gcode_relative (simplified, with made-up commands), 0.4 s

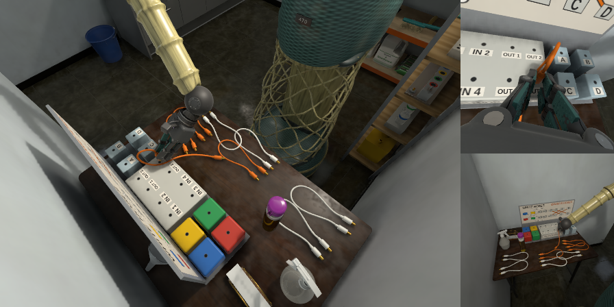R 806 -124 122, 67 -24 -70, -33 -94 0, 15. Base. Camera 951 336 801, -36 -35 -86, -65 76 -4

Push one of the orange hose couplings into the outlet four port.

G91 G1 X4.9 Y-0.4 Z-4.7 A0.0 B0.0 C0.0 S0.2
